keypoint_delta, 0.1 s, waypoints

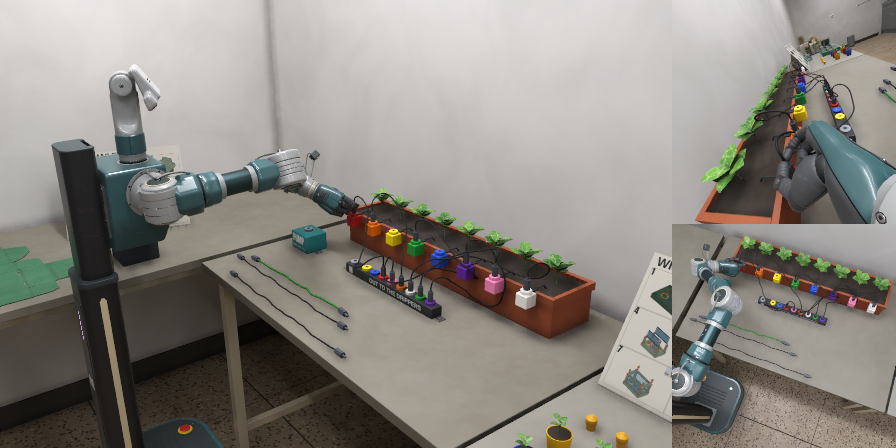R 40 695 2003, 78 52 35, 41 -1 -91, 0, tips 19 39 105, 19 55 106, 6 45 63, -10 43 56, -22 42 51. Base. Camera 836, -1 35 94, 100 4 0

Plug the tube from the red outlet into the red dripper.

R498499498500499501500499501t499503500i500498500m500500500r500499500l501499501 B500500500
